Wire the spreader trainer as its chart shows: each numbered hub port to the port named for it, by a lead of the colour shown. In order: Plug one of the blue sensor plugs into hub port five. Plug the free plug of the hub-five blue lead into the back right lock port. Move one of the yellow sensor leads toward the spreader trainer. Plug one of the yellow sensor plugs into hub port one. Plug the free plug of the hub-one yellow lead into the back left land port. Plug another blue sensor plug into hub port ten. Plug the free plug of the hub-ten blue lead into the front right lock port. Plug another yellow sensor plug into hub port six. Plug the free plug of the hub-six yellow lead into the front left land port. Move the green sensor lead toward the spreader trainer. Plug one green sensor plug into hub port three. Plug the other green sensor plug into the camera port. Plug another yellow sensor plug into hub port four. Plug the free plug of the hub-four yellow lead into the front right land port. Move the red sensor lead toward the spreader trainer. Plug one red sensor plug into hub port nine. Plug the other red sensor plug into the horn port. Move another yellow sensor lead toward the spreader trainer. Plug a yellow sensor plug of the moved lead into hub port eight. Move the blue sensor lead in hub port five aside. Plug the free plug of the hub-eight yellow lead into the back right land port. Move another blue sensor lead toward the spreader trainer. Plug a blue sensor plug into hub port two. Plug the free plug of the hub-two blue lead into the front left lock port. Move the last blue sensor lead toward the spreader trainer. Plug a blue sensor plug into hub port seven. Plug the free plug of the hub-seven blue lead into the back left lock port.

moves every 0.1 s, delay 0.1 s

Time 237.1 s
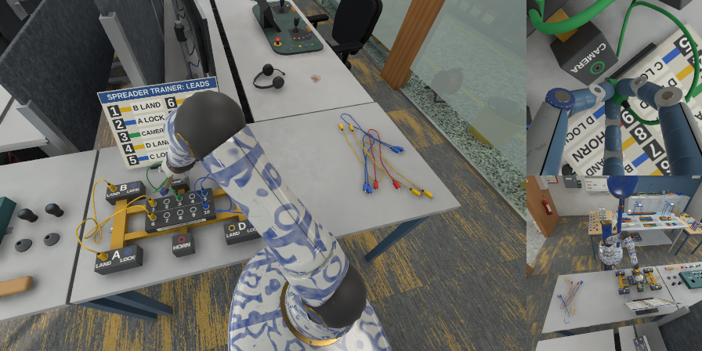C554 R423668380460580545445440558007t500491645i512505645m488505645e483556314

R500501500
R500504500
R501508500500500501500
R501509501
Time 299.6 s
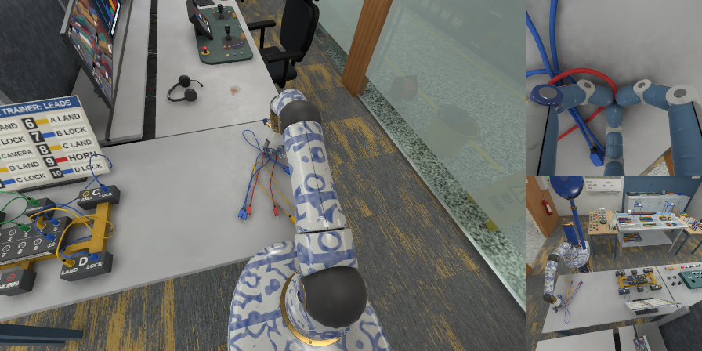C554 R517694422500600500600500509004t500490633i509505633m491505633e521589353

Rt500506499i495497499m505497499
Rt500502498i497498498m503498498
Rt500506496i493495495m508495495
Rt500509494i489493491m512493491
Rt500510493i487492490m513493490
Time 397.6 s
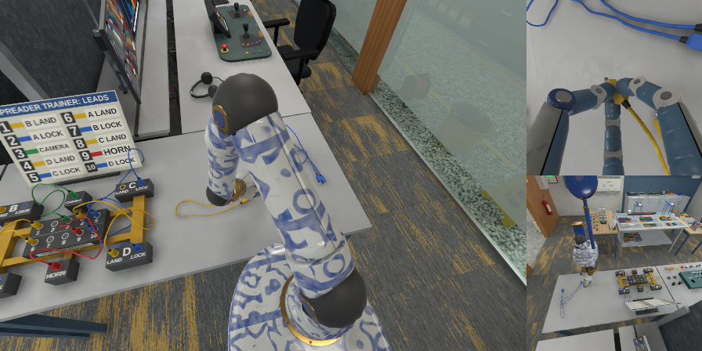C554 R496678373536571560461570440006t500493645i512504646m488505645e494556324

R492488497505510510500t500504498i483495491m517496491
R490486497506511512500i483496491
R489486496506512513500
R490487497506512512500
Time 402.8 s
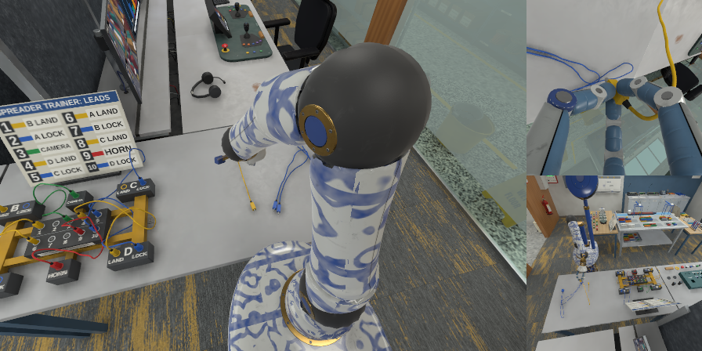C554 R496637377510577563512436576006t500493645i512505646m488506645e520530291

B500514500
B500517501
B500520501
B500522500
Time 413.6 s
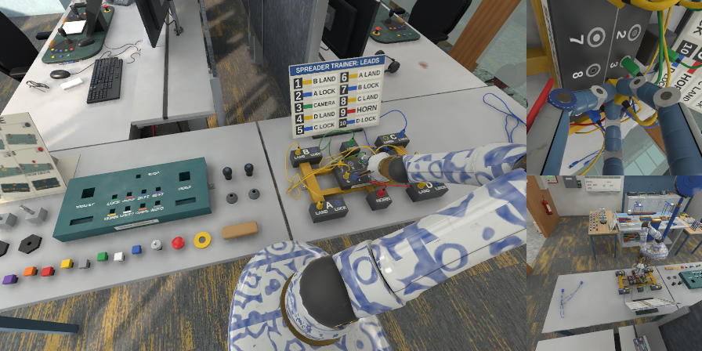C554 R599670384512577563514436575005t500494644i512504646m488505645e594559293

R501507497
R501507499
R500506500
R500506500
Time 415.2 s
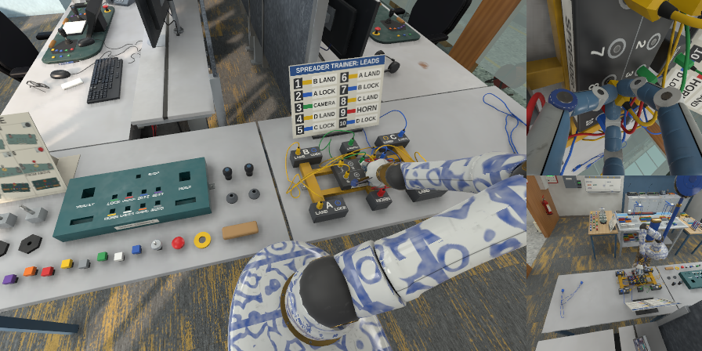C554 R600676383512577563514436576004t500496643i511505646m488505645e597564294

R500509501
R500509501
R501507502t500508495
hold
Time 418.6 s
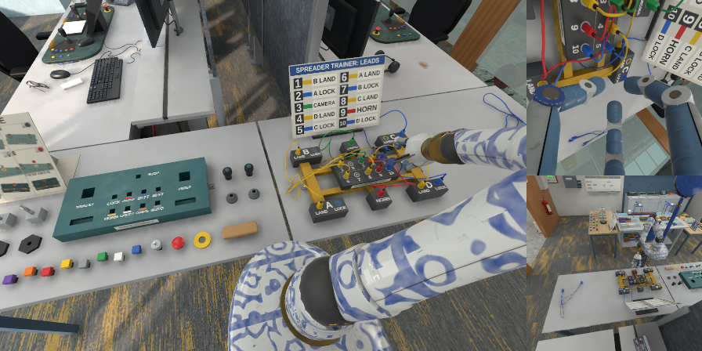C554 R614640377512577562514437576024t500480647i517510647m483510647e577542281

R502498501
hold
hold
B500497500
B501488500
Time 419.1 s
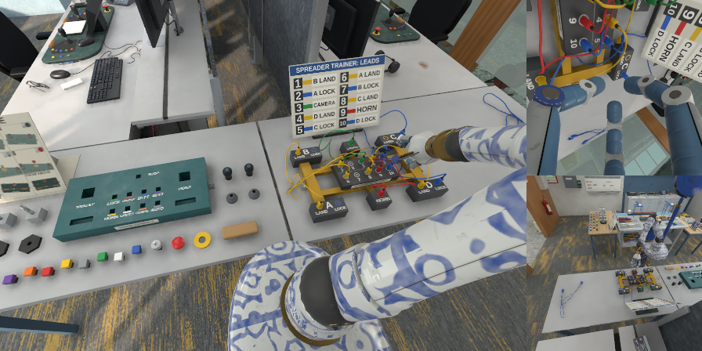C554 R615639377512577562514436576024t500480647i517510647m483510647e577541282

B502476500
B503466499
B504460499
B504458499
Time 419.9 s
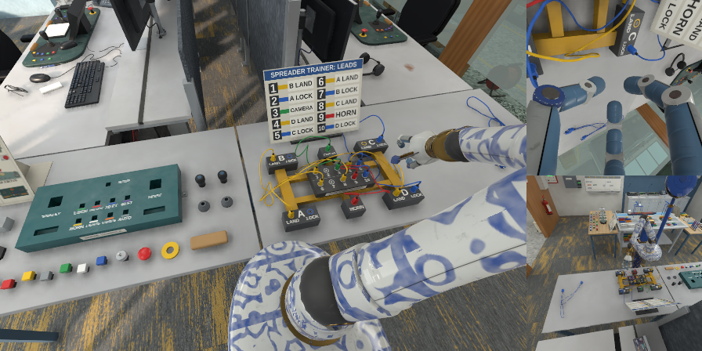C554 R615640377512577562514437576024t500480647i517510647m483510647e575542281

hold
hold
hold
hold
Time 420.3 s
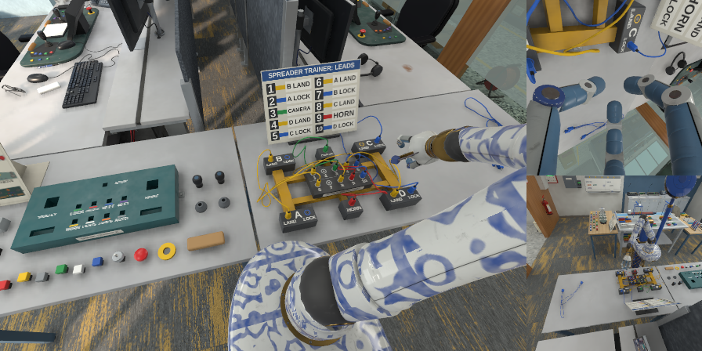C554 R615639377512577562514436576024t500480647i517510647m483510647e577541282

hold
R500502501498496497500
R500507503495490493500
R500513506492483489500
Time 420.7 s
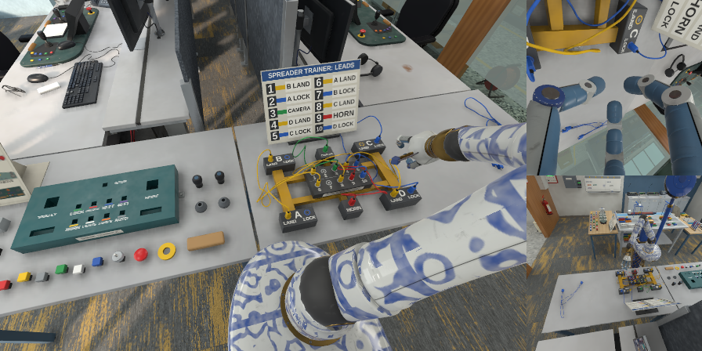C554 R615640377512578561509438578024t500480647i517510647m483510647e577542282

R501518507488476484500
R504522506484470479500
R509524506480465474500e497508535
R514523505476462471500e493510539
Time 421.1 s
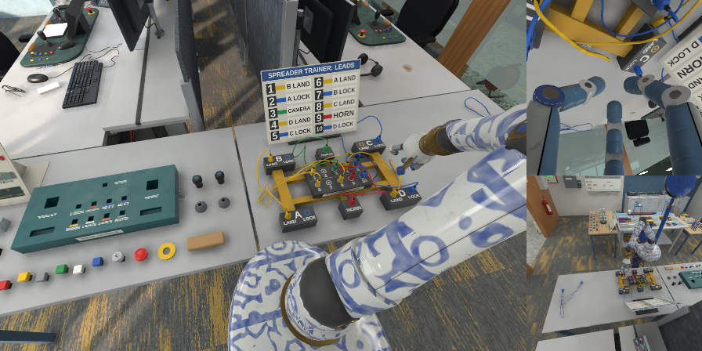C554 R616649380511586549463458583024t500480647i517510647m483510647e578544292

R521517506474460468500
R526509508472460465500
R529499512471462464500
R529487517472465465500
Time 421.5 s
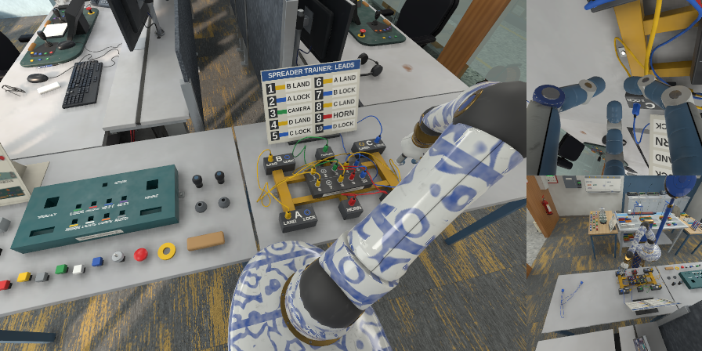C554 R626655382532591526414516549024t500480647i517510647m483510647e574549308

R526479521475469466500
R521474523478474469500
R514474522483480475500
R508480517488487482500e481504517
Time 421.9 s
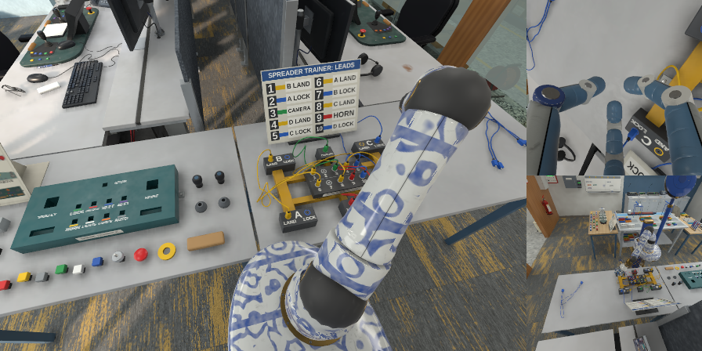C554 R638646391562577516422563496024t500480647i517510647m483510647e565552322

R503491508494494491500e487503511
R500499503498498497500e494502505
R500501500
hold
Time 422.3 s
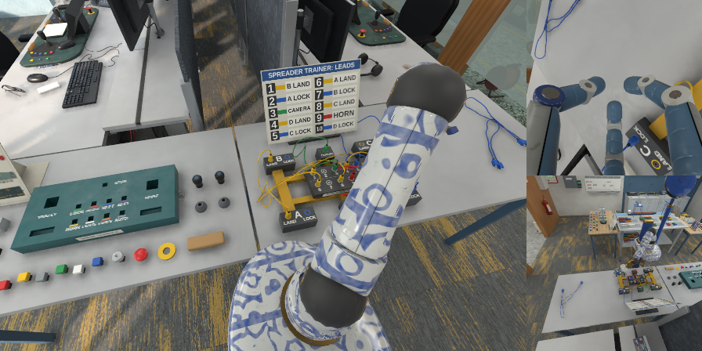C554 R639642394569571516431570484024t500480647i517510647m483510647e560554326

hold
R505511501
R510521502500500499500
R512524503
R510520502
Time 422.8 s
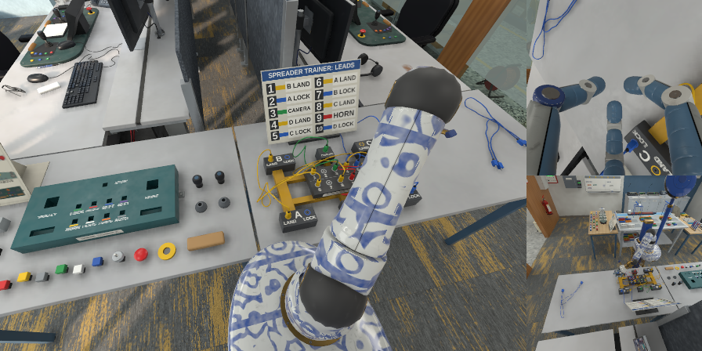C554 R641647394569571516431571484024t500480647i517510647m483510647e561557329

R506512501
R502504500
hold
hold
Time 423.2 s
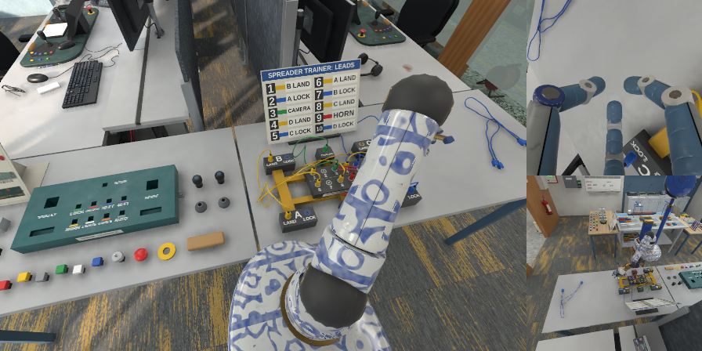C554 R644653395569570516431571484024t500480647i517510647m483510647e562561332

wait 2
Rt500497501i503501501m497501501
Rt500482505i516508505m484509505
Rt500460505i535520505m465520505
Rt500450500i545526500m456526500
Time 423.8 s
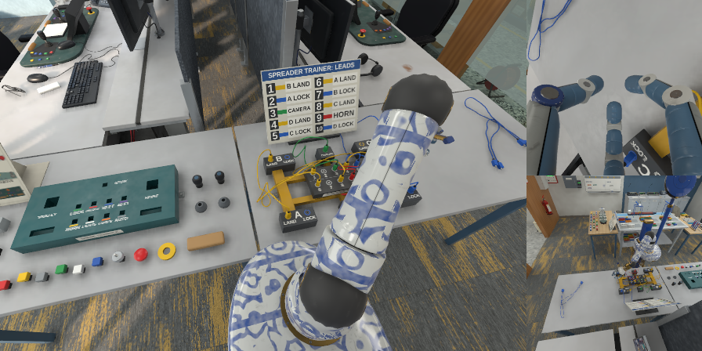C554 R644653395569570516431571484034t500475649i521512649m479512648e562561332

Rt500459495i539523495m461522495
Rt500476495
Rt500488496i510506496
hold
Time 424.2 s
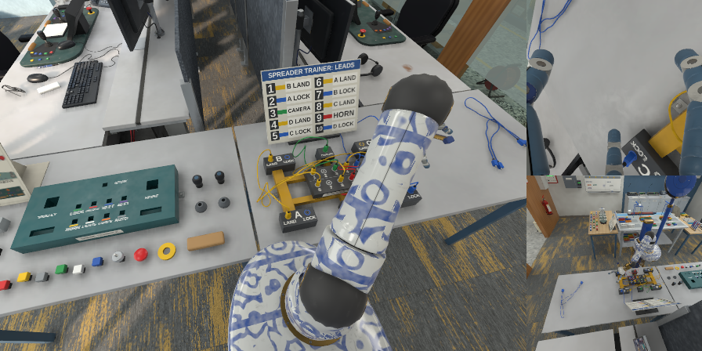C554 R644653395569570516431571484140t500422648i568539648m432539648e562561332

hold
Rt500500501
R499499500500501500500t500505501i498499500m502499500
R495496501502503502500t500512501i493496500m507496500
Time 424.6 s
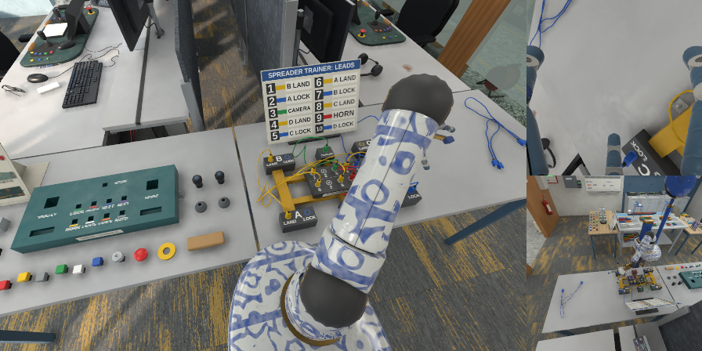C554 R644653395569570516431571484142t500417646i571541647m429541647e562561332

R490492502504506505500t500512500i490494500m510494500
R486487503506509508500t500509499i491495499m510495499
R481484505508511510500t500506499i491495499m509495499
R478482505508512512500t500505500i490494500m510495500
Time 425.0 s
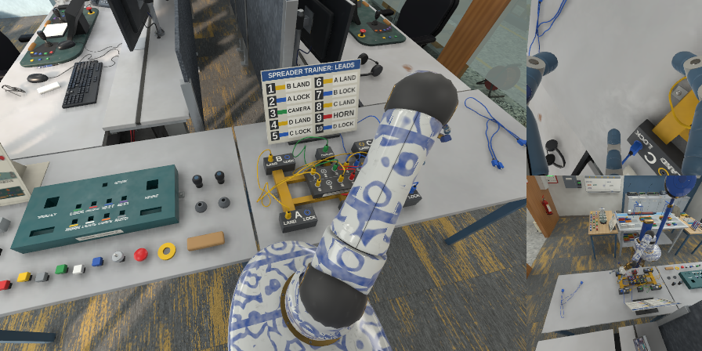C554 R640649396566574514426567494124t500430647i561535647m439535647e562559330

R479482505508513512500t500505500i489494500m511494500
R479483505507513511500t500506500i489494500m511494500
R478486505507513511500t500507500i490494500m510494500
R477488506507514511500t500508500i490494500m510494500
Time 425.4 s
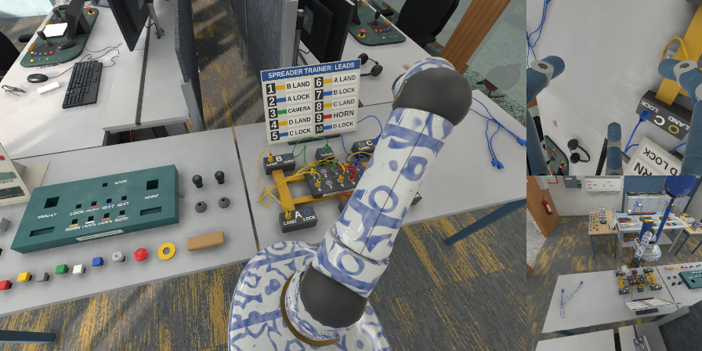C554 R631642398556582512417554517100t500437647i548528647m452528646e562555326

R478491505506515511500t500508500i490494496m510494496
R477493506505514511500t500509500i490494492m510494492
R476495506505514511500t500509500i490494488m511494488
R475497506504515511500t500509499i489494490m510494490
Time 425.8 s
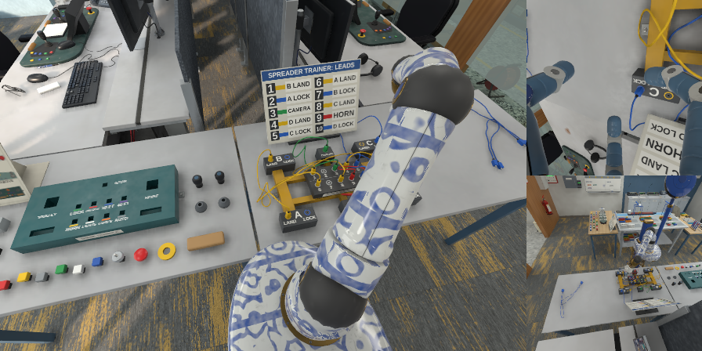C554 R620638400545589510416538539074t500447647i535521643m465520643e561553325

R475498506504516511500t500511493i490494494m510494494
R475500506503516511500t500512489i495497497m505497497
R475501505503515510500t500512488i497498499m503498499
R475503506503515510500t500511492i497498500m503498500
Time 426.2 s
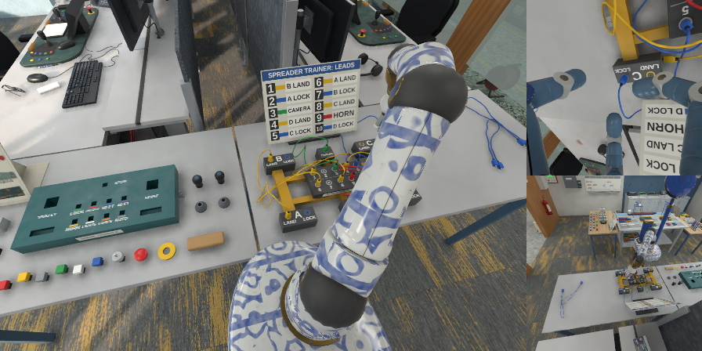C554 R609637403532594507423522560046t500462640i524514633m476514633e560554327

R474504506502516510500t500509496
R474504506501516510500t500507499i498499500
R473505506501516510500t500498502i495497497m505497497
R474505506500516510500t500493502i499500500m500500499
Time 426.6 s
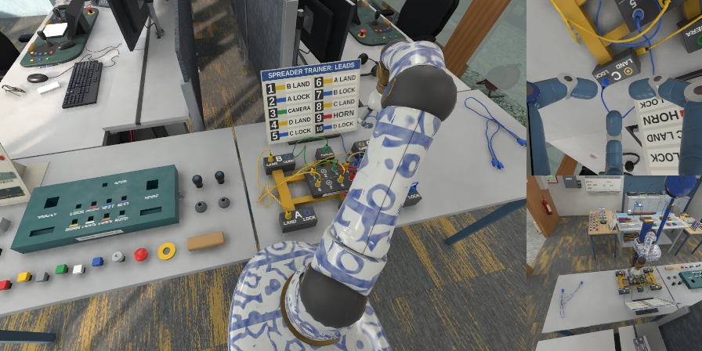C554 R598639405520598504438509578034t500474633i521512633m479512633e559556329

R475504506500516509500t500499499i501500500m499501500
R475504506500515509500t500505498i502501501
R476504505499514508500
R482503504499512507500
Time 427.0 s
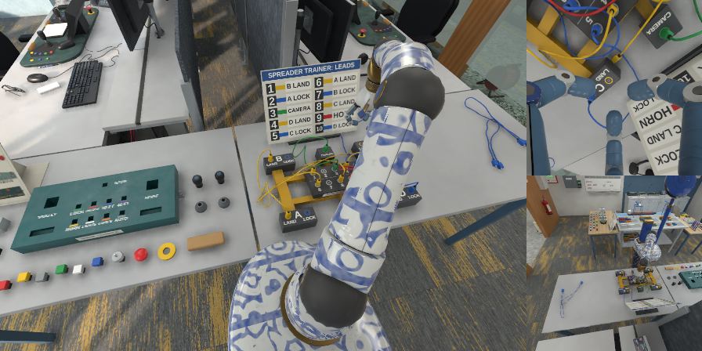C554 R586641408507600501457502590034t500472633i521512632m479512632e558559332

R488502503499508505500t500501500
R494501501500504503500
hold
R500500500500500500500
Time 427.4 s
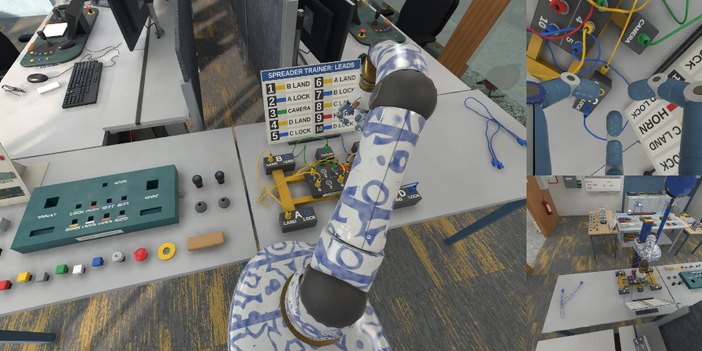C554 R580642409500600500469500595032t500476632i521512632m479512632e557561334

hold
hold
R499499499
B500499500
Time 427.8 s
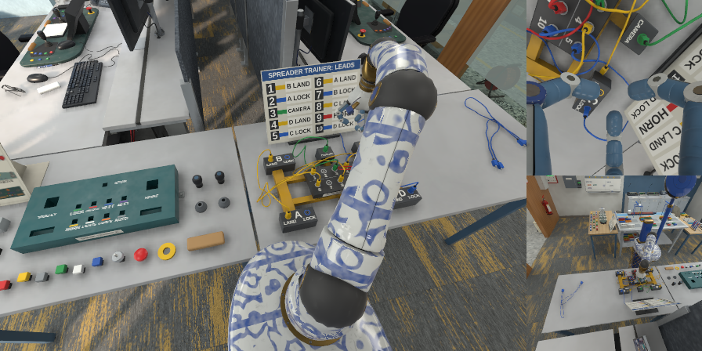C554 R580642409500600500469500595032t500476632i521512632m479512632e557561334

R499500500
R499500500 B500498500
R497500500 B500498500
R497500499 B500497500
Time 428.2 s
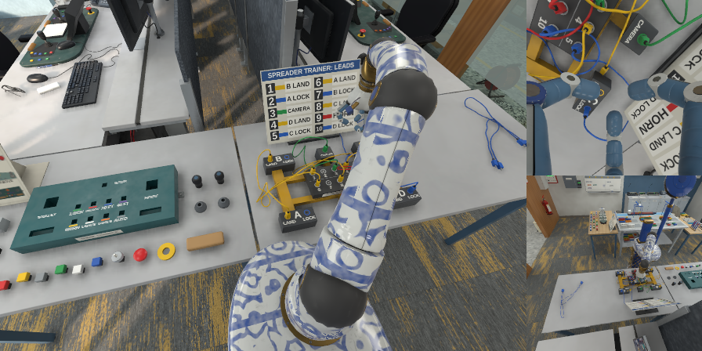C554 R580642409500600500469500595032t500476632i521512632m479512632e557560334

R497500499 B500497500
R497500499 B500496500
R496500499 B500496500
R495499499 B500495500
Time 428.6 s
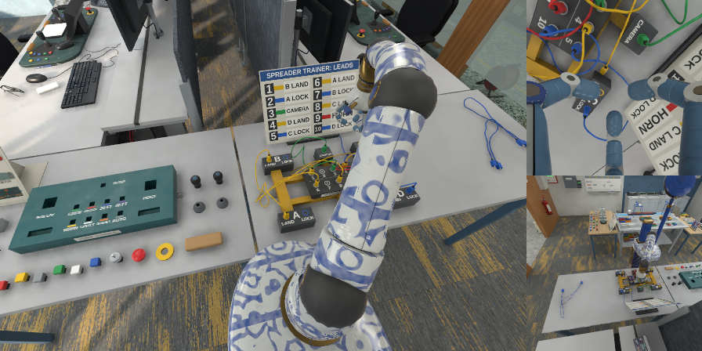C554 R578642409500600500469500595032t500476632i521512632m479512632e556560333

R495499499 B500495500
R495500499 B500494500
R494500498 B500494500
R494500498 B500493500
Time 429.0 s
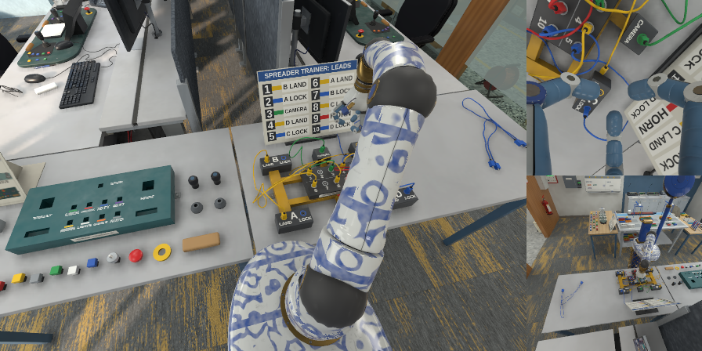C554 R576642408500600500469500595032t500476632i521512632m479512632e555559333

R493499498 B500493500
R492500499 B500493500
R492500498 B499492500
R492499498 B499491501
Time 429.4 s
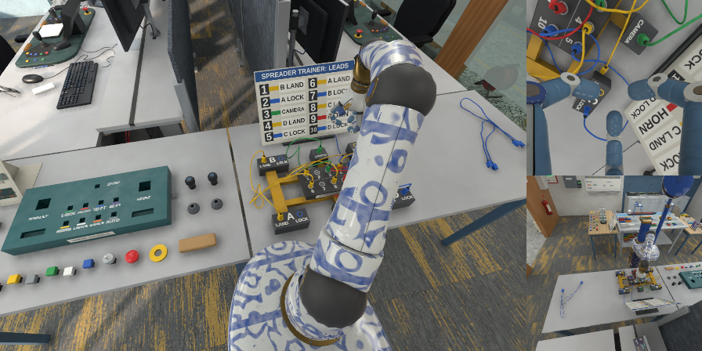C554 R573642408500600500469500595032t500476632i521512632m479512632e554557332

R492499498 B500491501
R490500498 B500491500
R490500498 B500490500
R491500497 B500490500
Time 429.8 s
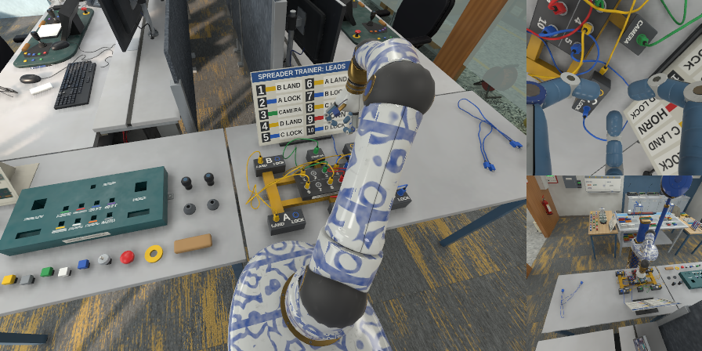C554 R569642407500600500469500595032t500476632i521512632m479512632e552555331

R490500498 B500489500
R489499498 B500489500
R489499497 B500489500
R489500497 B500488500
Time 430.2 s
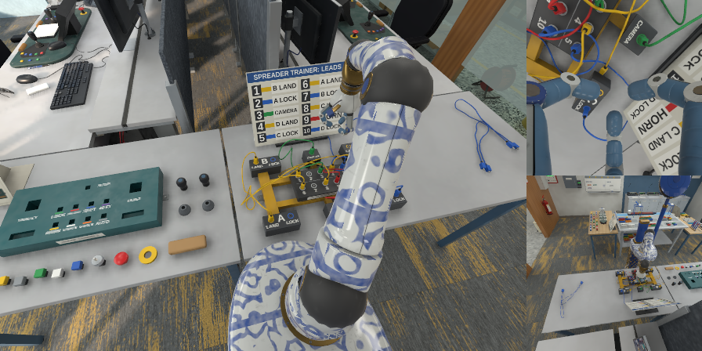C554 R565642406500600500469500595032t500476632i521512632m479512632e550554330

R488500497 B499488500
R488500498 B499487500
R487499497 B500487500
R488500497 B500487501
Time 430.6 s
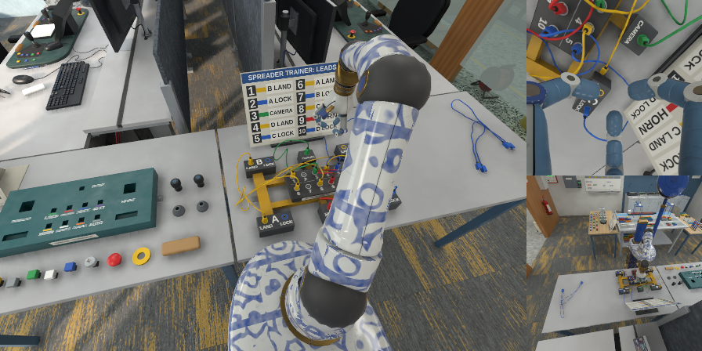C554 R560642405500600500469500595032t500476632i521512632m479512632e548552329

R487500497 B500486500
R486499496e498497498 B500486500
R487500497 B500486500
R486500497 B500486500
